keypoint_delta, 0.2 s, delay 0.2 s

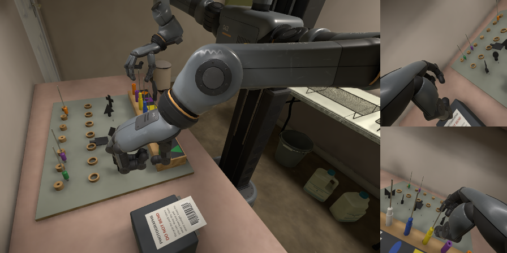R -158 312 690, -10 93 -35, -89 -24 -40, 35, tips 17 21 123, 26 73 125, 6 72 125, -13 40 66. L -65 291 251, 0 100 0, 99 0 16, 20, tips 17 -21 108, 26 -72 109, 6 -44 74, -13 -40 66. Base. Camera 1315, 6 60 79, 100 -10 0

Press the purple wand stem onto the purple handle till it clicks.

R467428483517494487506496490t500500500i500500500m500500500r500500500 L500500500505500501496500499t500501501i500500499m500500500r500500500 B500500500
